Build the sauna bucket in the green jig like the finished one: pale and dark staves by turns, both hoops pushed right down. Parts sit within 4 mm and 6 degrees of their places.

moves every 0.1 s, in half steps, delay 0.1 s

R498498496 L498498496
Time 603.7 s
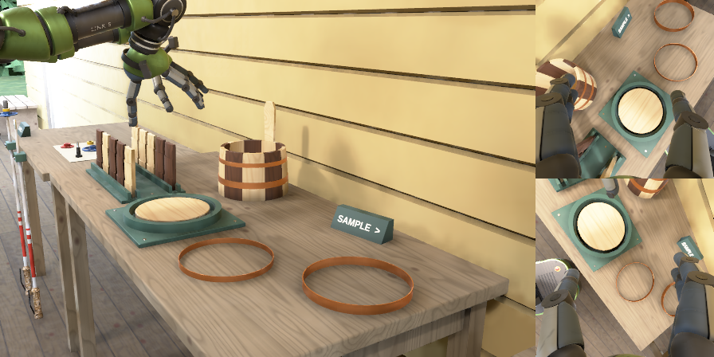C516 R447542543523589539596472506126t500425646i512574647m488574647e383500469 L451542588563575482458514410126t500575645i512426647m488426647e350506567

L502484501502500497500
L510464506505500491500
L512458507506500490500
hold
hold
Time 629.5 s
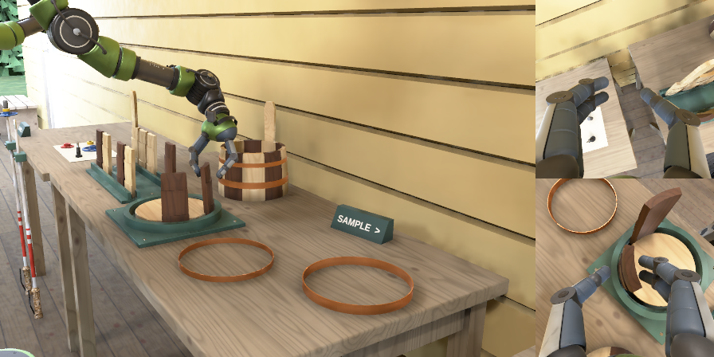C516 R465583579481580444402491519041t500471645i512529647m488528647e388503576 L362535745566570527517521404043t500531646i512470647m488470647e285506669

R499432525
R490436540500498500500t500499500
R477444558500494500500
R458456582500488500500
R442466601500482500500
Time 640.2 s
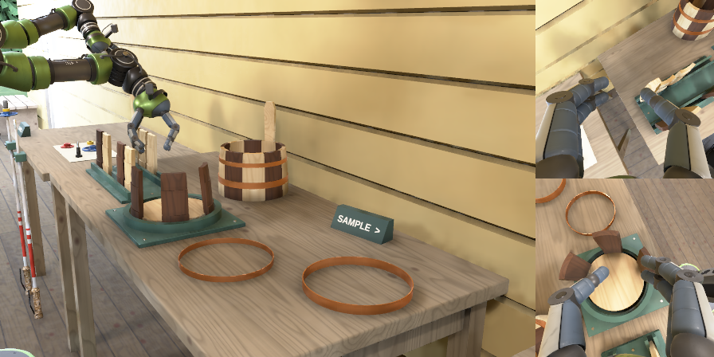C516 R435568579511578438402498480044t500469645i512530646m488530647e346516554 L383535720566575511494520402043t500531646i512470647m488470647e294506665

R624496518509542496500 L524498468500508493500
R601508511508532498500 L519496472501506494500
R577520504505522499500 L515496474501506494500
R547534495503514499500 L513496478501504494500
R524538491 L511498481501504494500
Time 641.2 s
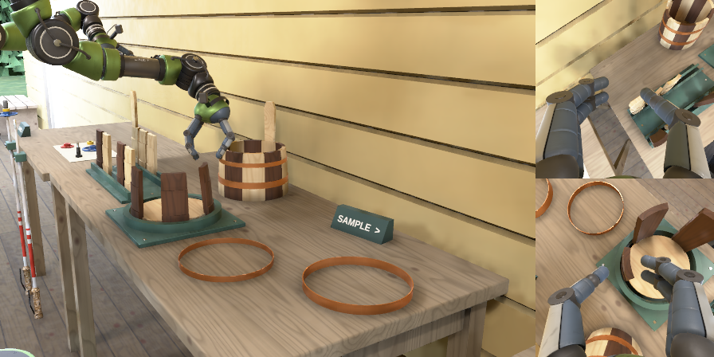C516 R464575582493582443401500513044t500469645i512530646m488530647e378508573 L391535711571570507488521403043t500531646i512470647m488470647e295506662

hold
hold
R495498501 L497498501
hold
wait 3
R498534487t500504500i500495500m500495500
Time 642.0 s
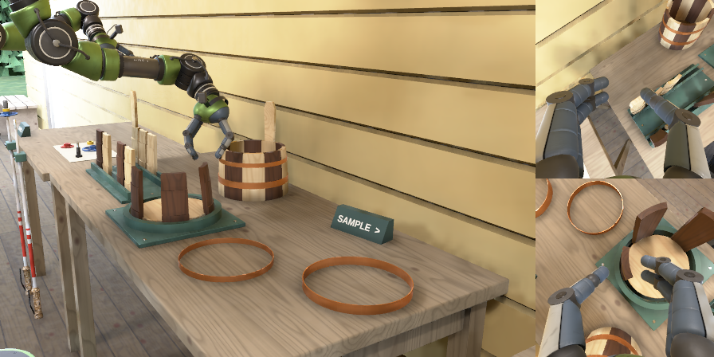C516 R463574582493582443401500513044t500469645i512530646m488530647e378508573 L391535712571570507488521403043t500531646i512470647m488470647e295506662

R499566478
R497570477t500504500m500495500
R498546485t500504500i500495500m500495500
R498520492t500504500i500495500m500495500
Rt500504500m500495500
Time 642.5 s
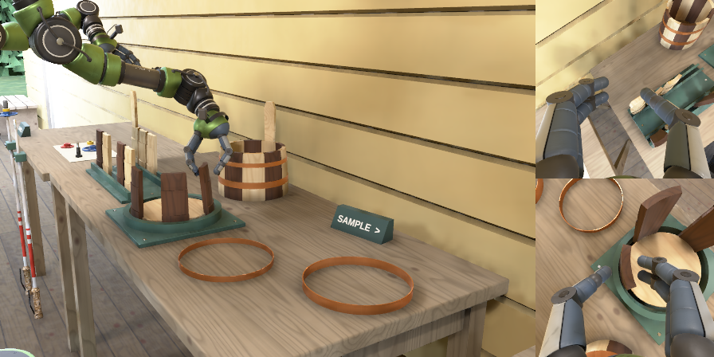C516 R463585579493582443401500513034t500474645i512525646m488525647e380507573 L391535712571570507488521403043t500531646i512470647m488470647e295506662

Rt500504500i500495500m500495500
Rt500504500i500495500m500495500
Rt500504500m500495500
Rt500504500i500495500m500495500
Rt500504500i500495500m500495500
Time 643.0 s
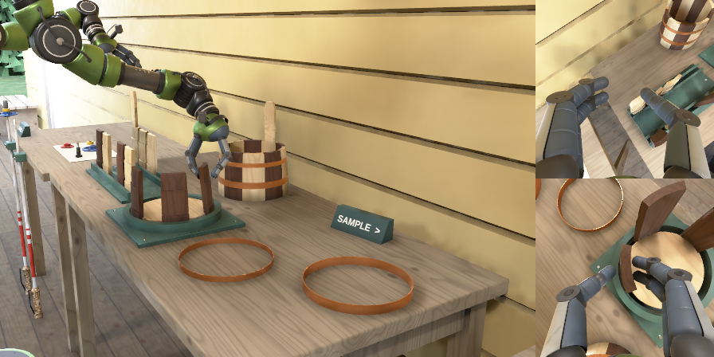C516 R463586579493582443401500513021t500480645i512518646m488517647e380507573 L391535712571570507488521403043t500531646i512470647m488470647e295506662

Rt500504500i500495500m500495500
Rt500504500i500495500m500495500
Rt500504500i500495500m500495500
Rt500499500i500495500m500499500
Rt500505498i500496498m500495498
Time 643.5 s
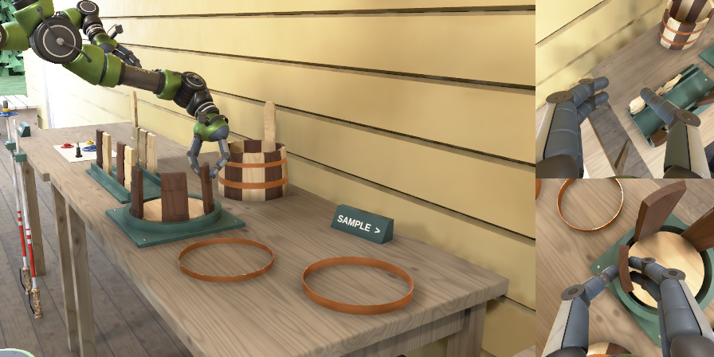C516 R463586579493582443401500513010t500484645i512512647m488512647e380507573 L391535712571570507488521403043t500531646i512470647m488470647e295506662

Rt500518491i500487493m500485493
Rt500530483i500479489m500477488
Rt500531481i500477487m500475486
Rt500530482
Rt500529483
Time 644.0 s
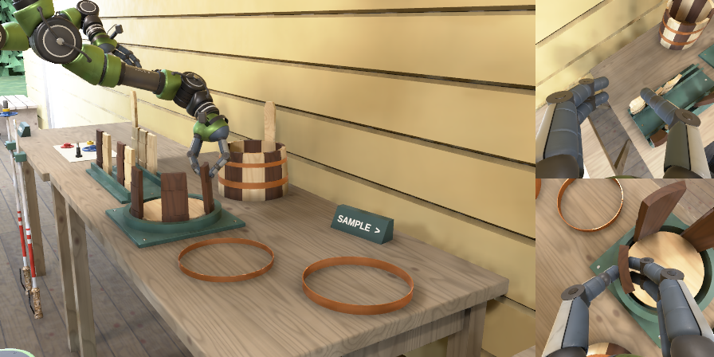C516 R463586579493582443401500513006t500487644i512510646m488510646e380507573 L391535712571570507488521403043t500531646i512470647m488470647e295506662

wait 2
R501498498501502503500
R505496499501504505500
R507498497502504508500
R504502498
hold
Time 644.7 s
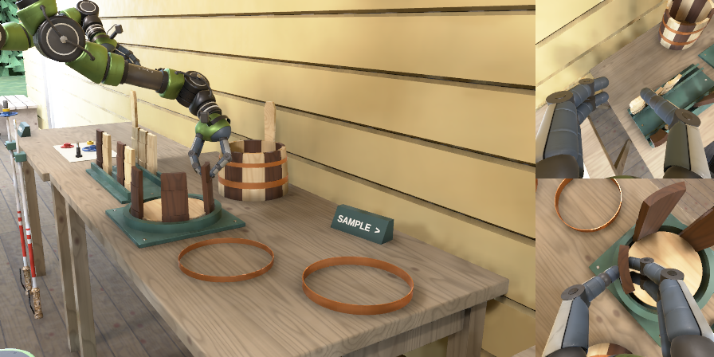C516 R464586579489582444401497515006t500487644i512510646m488510646e382506574 L391535712571570507488521403043t500531646i512470647m488470647e295506662

hold
R497500501
hold
hold
L498500499
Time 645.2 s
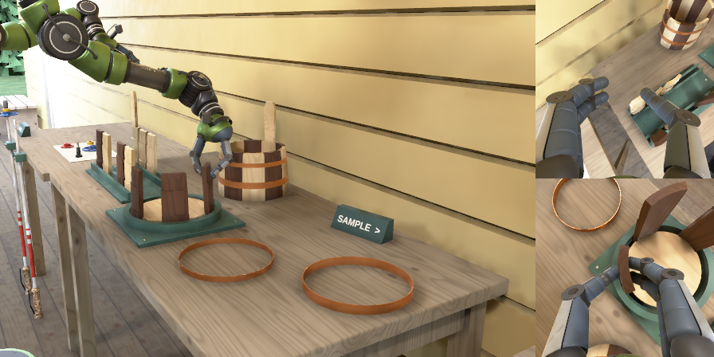C516 R464586579488582444401496515006t500487644i512510645m488510646e384505574 L391535712571570507488521403043t500531646i512470647m488470647e295506662

Rt500515493i500488495m500486494 L497500501
R498498499t500499500i500499500m500499500 L494500506499500502500
Rt500499500i500501500m500501500 L490498508499498502500
Rt500498500i500503500m500503500 L489498510
Rt500497500i500504500m500504500 L489498510501496503500
Rt500492500i500511500m500511499 L489498510
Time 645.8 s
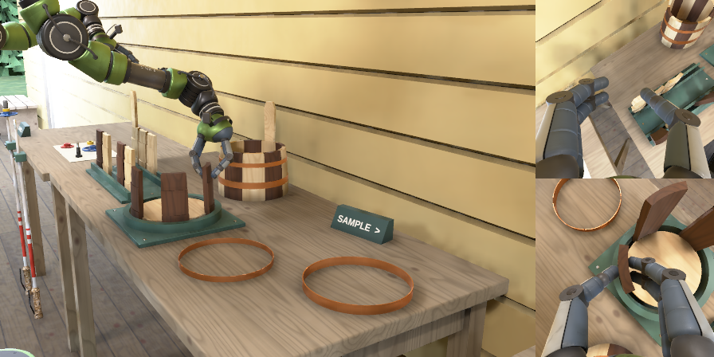C516 R464586579488582444401496515012t500484644i512513646m488513647e384506574 L390535713570571507489521403043t500531646i512470647m488470647e295506663

Rt500484501i500517500m500517500 L489498510501498503500
Rt500488501 L488498509501498503500
R498486503 L489500510
R499466509i500504501 L489498510499496502500
R500446519 L488498512499496502500
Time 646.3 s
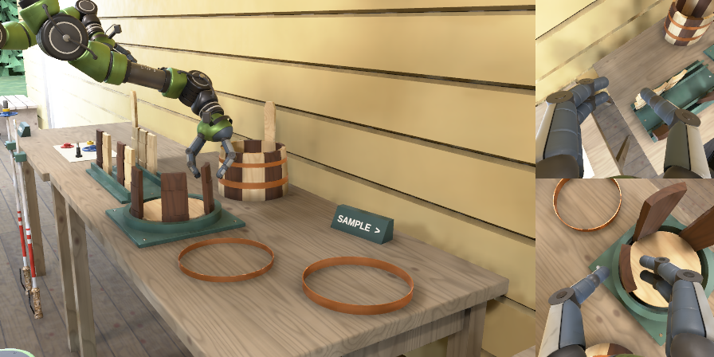C516 R464585579488582444401496515042t500470645i512529646m488529647e383506574 L388535716569572509490521403043t500531646i512470647m488470647e295506663

R500432523 L487498511499496502500
R492432537499498502500 L486498512
R479440555498494503500 L486500515500496500500
R462452580499490506500 L486500515500496500500
R444464602500484507500 L486500515500496500500
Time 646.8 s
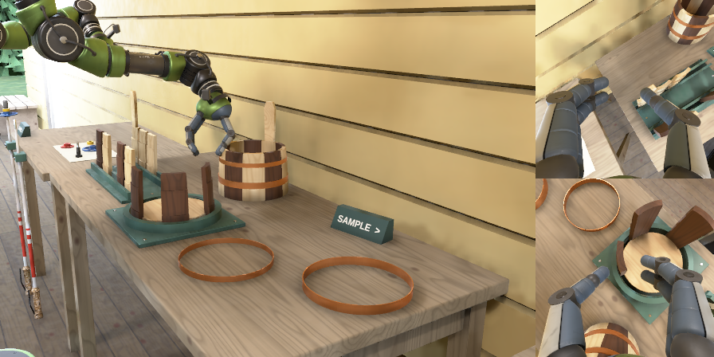C516 R463572587489582443401495513043t500470645i512530647m488530647e381507575 L385535719568573510493520402043t500531646i512470647m488470647e294506664

R431474619499482509500 L485498514500496500500
R424484627499478509500 L484498516500496500500
R420488629500476507500 L484498516500496500500
R419492631501474505500 L486498515500496500500
R418494630504472505500 L487498513500496500500
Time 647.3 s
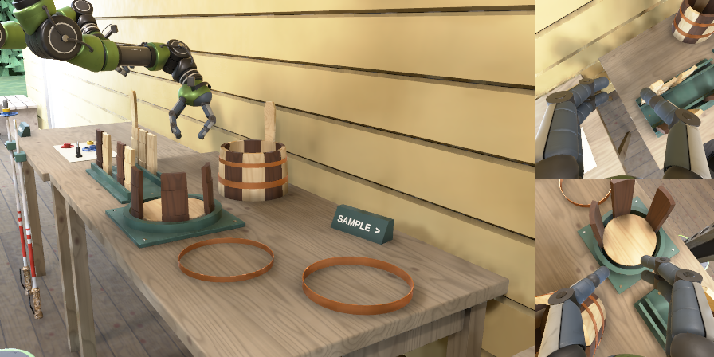C516 R446567617494581442401489495043t500470645i512530647m488530647e374506585 L382535723567573512496520402043t500531646i512470647m488470647e293506665

R418494630504470505500 L487498513500496500500
R418494630507470504500 L488498512501496498500
R418494630511470502500 L489498510
R419496628513470501500 L490498508501496498500
R419496628516470500500 L490498508
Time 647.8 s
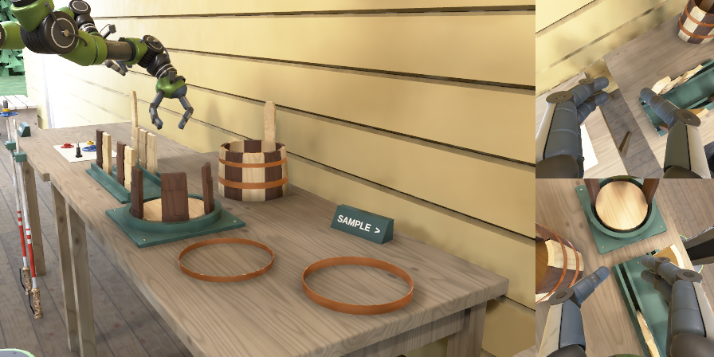C516 R430567643505583445404488474043t500470645i512530647m488530647e369503594 L380535726568572514498520402043t500531646i512470647m488470647e292506666

R421500625520472502500 L491498507501498498500
R421504620524474503500 L491498507500498496500
R430512605526478504500 L491498507
R441520586524484503500 L491498507499496497500
R460532560519490504500 L491498507501496498500
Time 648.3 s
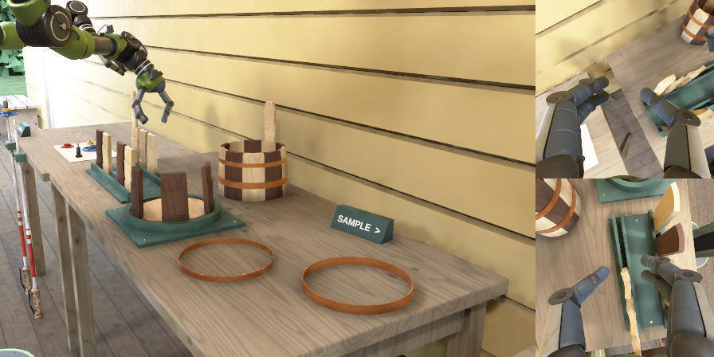C516 R414568670513591460412493454043t500470645i512530647m488530647e363500603 L378535728569571515501520402043t500531646i512470647m488470647e291506666

R475542534514494504500 L494498506
R489538514510498503500 L495498504501498498500
R495524501
hold
hold
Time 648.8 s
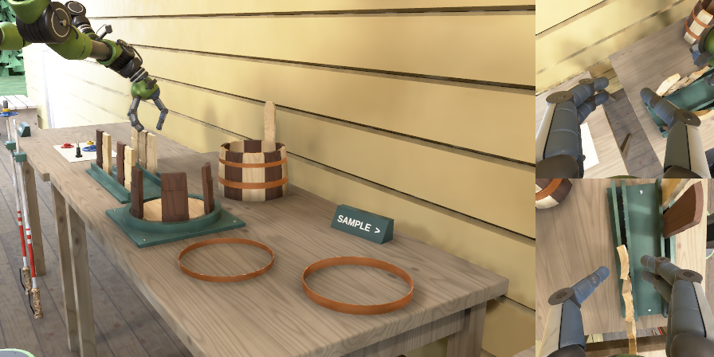C516 R410575677513594467413495451043t500470645i512530647m488530647e362498607 L377535730569570517503521402043t500531646i512470647m488470647e290506666

hold
L499498497
hold
R502498497
R503498495 L500498496
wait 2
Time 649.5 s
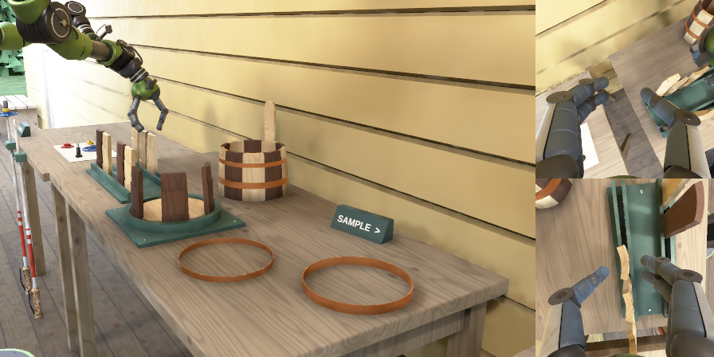C516 R410575677513594468413495451043t500470645i512530647m488530647e362498607 L377535730569570517503521402043t500531646i512470647m488470647e290506666

L500498496
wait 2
R501532491t500504501i500494500m500495500
R504562486500498500500
R505564484t500504501i500494500m500495500
R503542490t500505500i500494500m500495500
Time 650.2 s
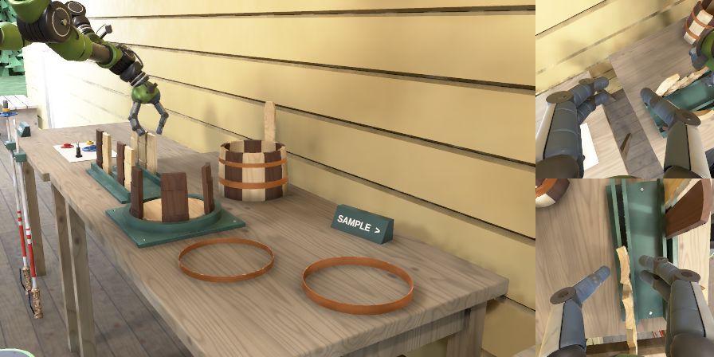C516 R410580676513594467413495451037t500472646i512526647m488527647e363497608 L377535729569570517503521402043t500531646i512470647m488470647e290506666

R500520493t500506500i500494500m500495500
Rt500506500i500494500m500495500
Rt500506500i500494500m500495500
Rt500506500i500494500m500495500
Rt500506500i500494500m500495500
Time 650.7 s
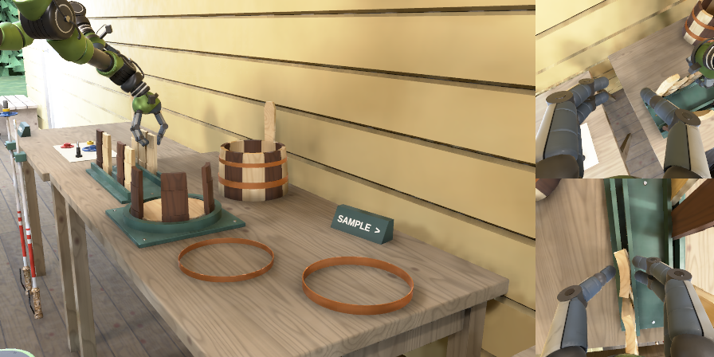C516 R410586675513594468414495450022t500480646i512518647m488520647e364495610 L377535729569570517503521402043t500531646i512470647m488470647e290506666

Rt500506500i500494500m500495500
Rt500506500i500494500m500495500
Rt500504500i500497500m500495500
Rt500500499i500499499m500495500
Rt500508497i500493497m500496498
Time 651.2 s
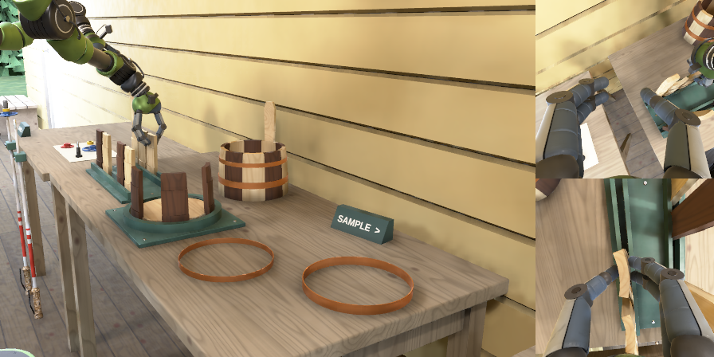C516 R411586675513594468414495450010t500487647i512513648m488514647e364495610 L377535729569570517503521402043t500531646i512470647m488470647e290506666

Rt500521490i500483493m500487494
R499494497t500532482i500475488m500479489
R501476498t500533478i500472485m500475487
R501456498500502500500t500532479i500471485
R502440492502506501500t500531480
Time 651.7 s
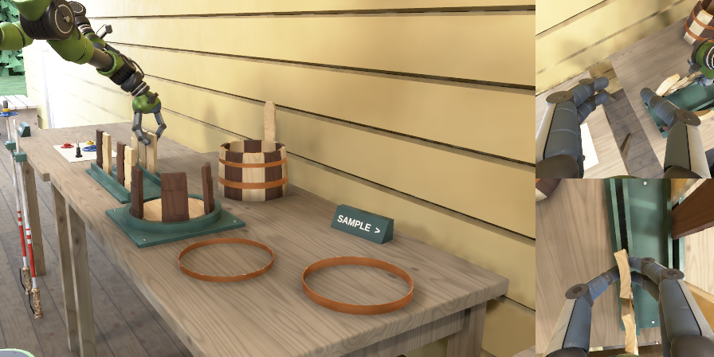C516 R410585675513594468414495450006t500489645i512512647m488512646e363496609 L377535729569570517503521402043t500531646i512470647m488470647e290506666

R508438484501512503500
R521444466501530505500
R535456446502548508500
R551468426504570509500
R561478410503586511500
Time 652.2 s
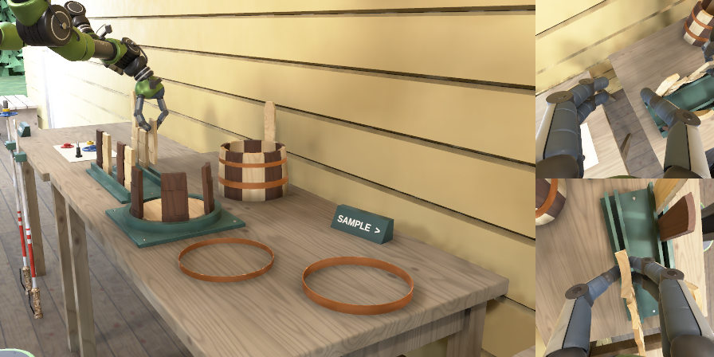C516 R413573671505594468407493464005t500490645i512512647m488512646e364500603 L377535729569570517503521402043t500531646i512470647m488470647e290506666

R567486403504596509500
R568492401503600507500
R567496400504602505500
R567498400503604502500
R566500402503602502500
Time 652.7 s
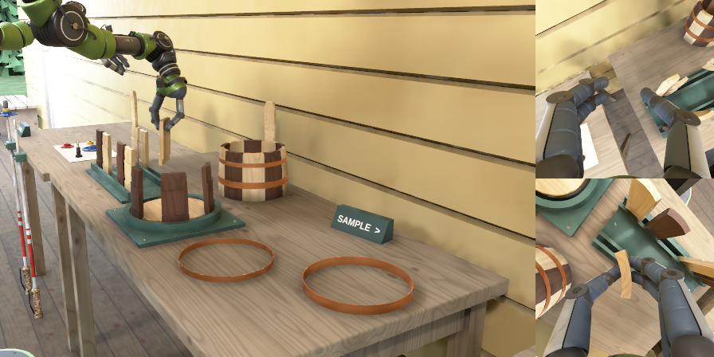C516 R427571651478595478406486533005t500490645i512512647m488512646e375499598 L378535729569570517503521402043t500531646i512470647m488470647e290506666

R565502404504602500500
R564504405507602500500
R565504406508602498500
R565504404510602499500t500530481i500470484m500474486
R565504404511602497500
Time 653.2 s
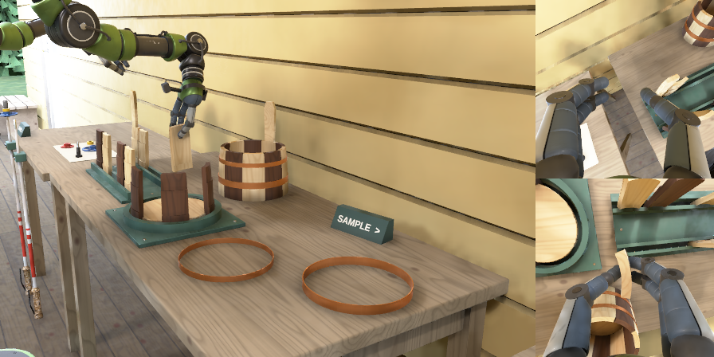C516 R441572631470595504457482589005t500490645i512512647m488512646e386500588 L378535729569570517503521402043t500531646i512470647m488470647e290506666

R564504405514600497500
R564504408516600493500
R562502409517600494500
R558502407519600492500
R555498407517602494500
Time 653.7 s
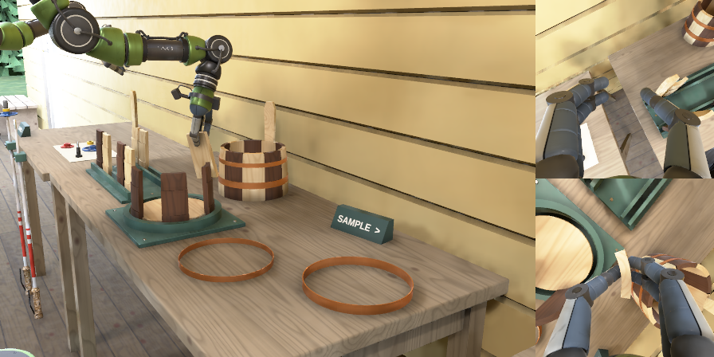C516 R456573611488594533530472591005t500490645i512512647m488512646e390502574 L378535729569570517503521402043t500531646i512470647m488470647e290506666

R550496409516602496500
R544492410514602499500
R537492408514602504500
R529490405514602508500
R521492403513600513500
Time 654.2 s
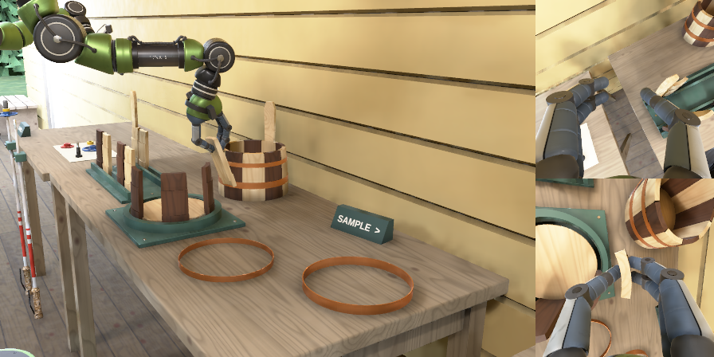C516 R468572592520589541583462541005t500490645i512512647m488512646e387506561 L378535729569570517503521402043t500531646i512470647m488470647e290506666

R508494400510600518500
R497500400510598522500
R484504406509594524500
R471512415511588525500
R463516434510576522500
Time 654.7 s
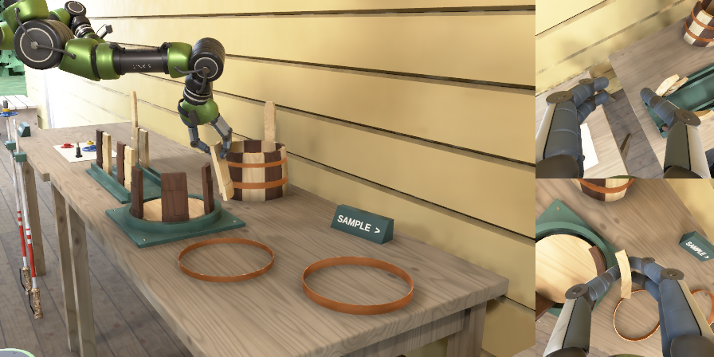C516 R470572568534590525590476463005t500490645i512512647m488512646e380510551 L378535729569570517503521402043t500531646i512470647m488470647e290506666

R457522455508560519500
R456522483504540512500
R459524503502522508500
R471516510501510503500
hold
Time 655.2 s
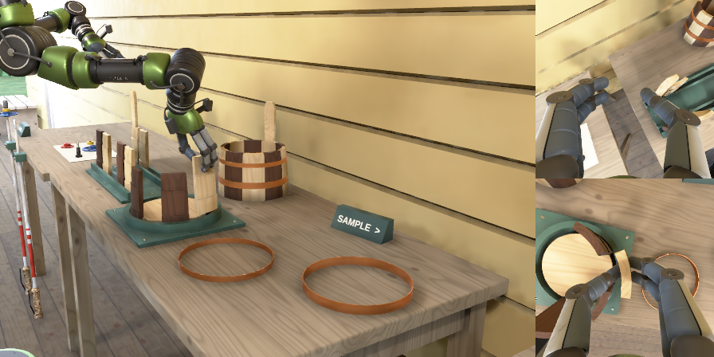C516 R462577561531593518572488432005t500490645i512512647m488512646e371513550 L378535729569570517503521402043t500531646i512470647m488470647e291506666

Rt500529482
hold
hold
hold
R497498501
R496498502
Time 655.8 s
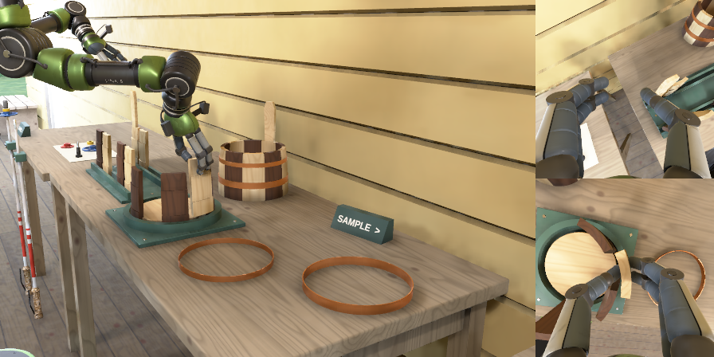C516 R461578562532593517572488431005t500490645i512512647m488512646e370513550 L378535729569570517503521402043t500531646i512470647m488470647e290506666

hold
hold
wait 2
R496500500503500502500
R493502503506500501500
R492502505
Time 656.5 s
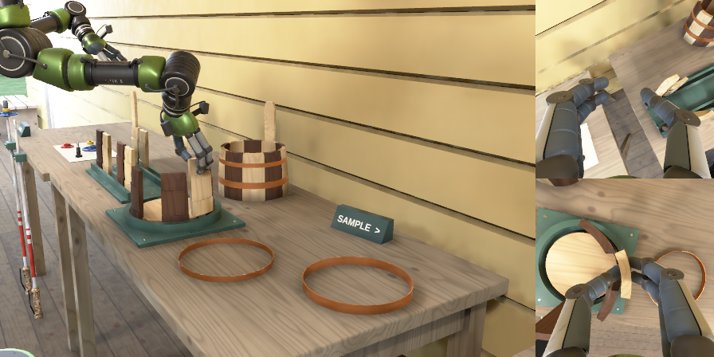C516 R460578562532593518572489431005t500490645i512512647m488512646e370513550 L378535729569570517503521402043t500531646i512470647m488470647e290506666

R490502508
R488502509502500501500
R488502509
R490506506
R493510503
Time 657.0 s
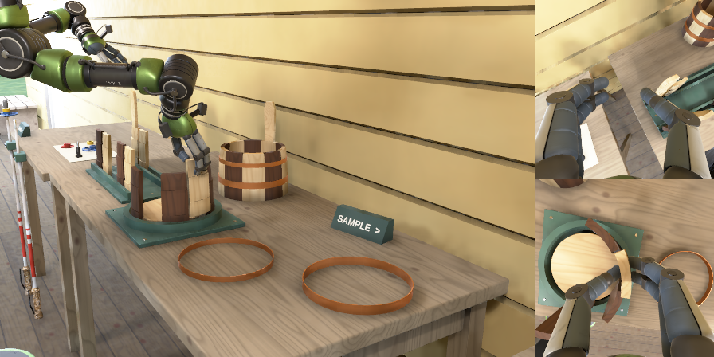C516 R459579564531593520572491431005t500490645i512512647m488512646e369513550 L378535729569570517503521402043t500531646i512470647m488470647e290506666

R496512500
R498512499
R498512499
R498512499
R497512501t500529483i500470483m500473485
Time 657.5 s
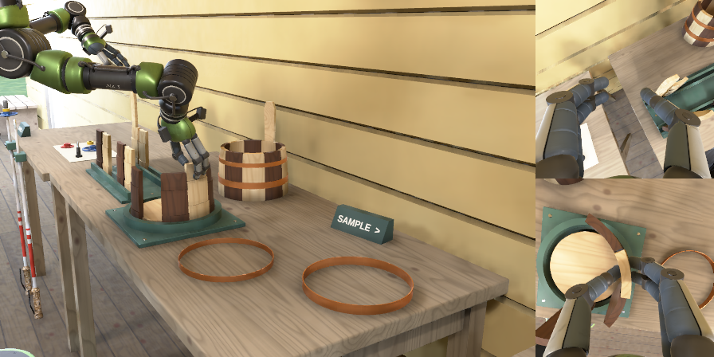C516 R458582565531593520572491431005t500490645i512512647m488512646e369513550 L378535729569570517503521402043t500531646i512470647m488470647e290506666

R496512500
R496512500
R498512499
R498512499
R498510499
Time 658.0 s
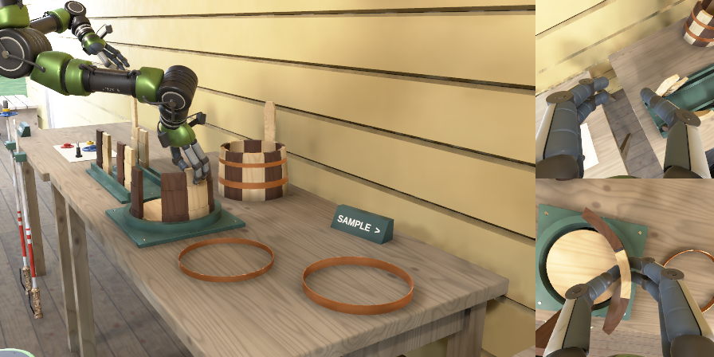C516 R458585565531593520572491431005t500489645i512512647m488512646e370513550 L378535729569570517503521402043t500531646i512470647m488470647e290506666

hold
hold
Rt500526485i500472485m500476487
Rt500512494i500487494m500488495
Rt500499500i500501500m500501500
R498498499t500499500i500502500m500502500
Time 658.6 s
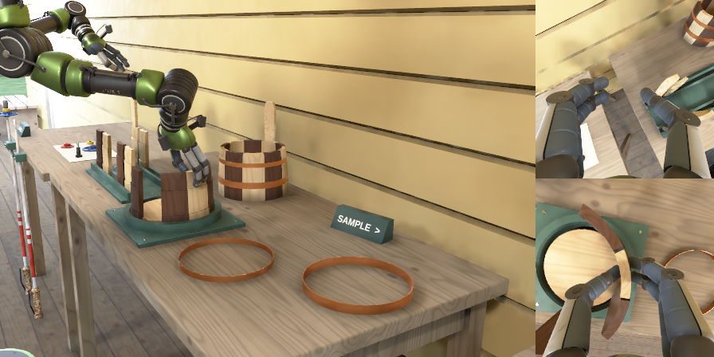C516 R458586565531593520572491431007t500488645i512512647m488512646e370513550 L378535729569570517503521402043t500531646i512470647m488470647e290506666

Rt500498500i500503500m500503500
Rt500497500i500503500m500503500
Rt500490500i500510500m500510500
R498494499t500483500i500516499m500516500
R495476497m500513500
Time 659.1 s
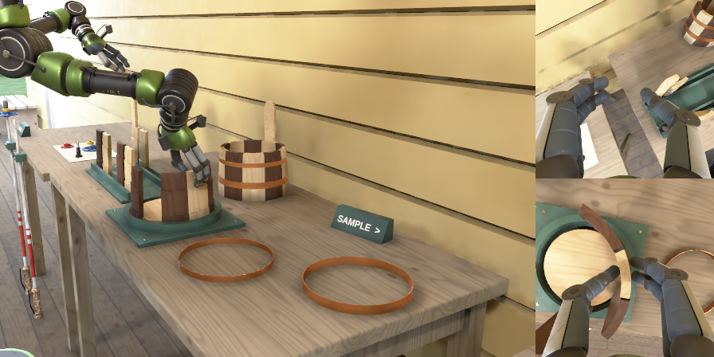C516 R458586565531593520572491431021t500481645i512519647m488519646e370513550 L378535729569570517503521402043t500531646i512470647m488470647e291506666

R490456497i500508499
R486440496i500503500
R481434500501498498500
R475440515502492497500
R465450535503488495500
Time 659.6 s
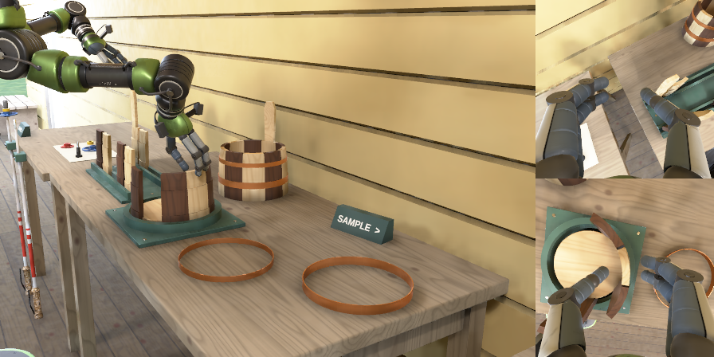C516 R456577564531593520572491431044t500469645i512530646m488530646e366514551 L378535729569570517503521402043t500531646i512470647m488470647e291506666

R452464565507480492500
R439474587508474491500
R427486606511466490500
R421492616510460492500
R418496621510458494500
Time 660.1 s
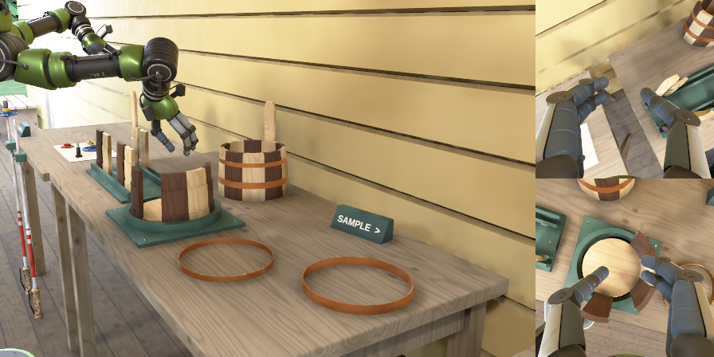C516 R446569579532590529581489443044t500469645i512530647m488530646e356516553 L378535729569570517503521402043t500531646i512470647m488470647e291506666

R417498623509456496500
R415498622509454496500
R415500619508452498500
R413498618508452498500
R412498620509452501500
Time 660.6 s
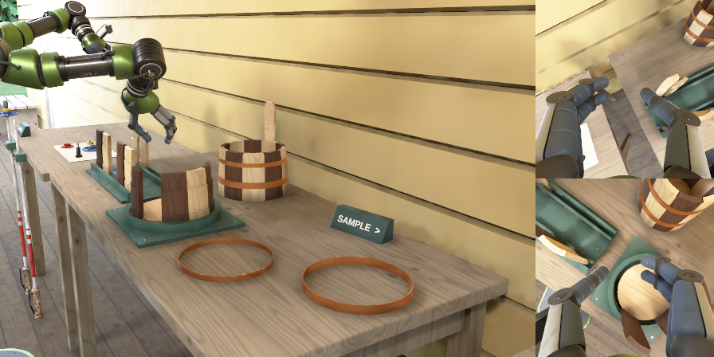C516 R428569606523587544595489472044t500469645i512530647m488530646e348516554 L378535729569570517503521402043t500531646i512470647m488470647e291506666

R410498619509454501500
R410498619508454502500
R410498616508454502500
R410496616507454504500
R410494616506456506500
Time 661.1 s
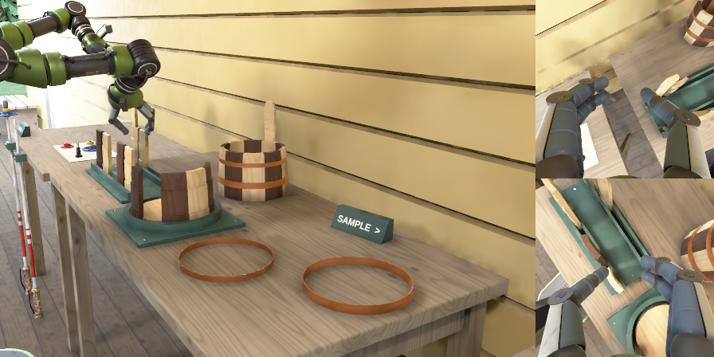C516 R408569632506584553599490506044t500469645i512530647m488530646e350516556 L378535729569570517503521402043t500531646i512470647m488470647e291506666

R407496617505456508500
R407498617505458508500
R409504613503462507500
R419512601501468505500
R430522586501476505500
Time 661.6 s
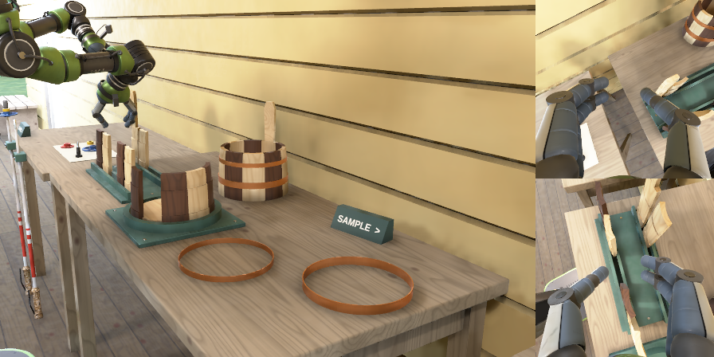C516 R388568658484583554593493537044t500469645i512530647m488530646e357514568 L378535729569570517503521402043t500531646i512470647m488470647e291506666

R449534562500484504500
R466538541501492503500
R484528519
R494514506
hold
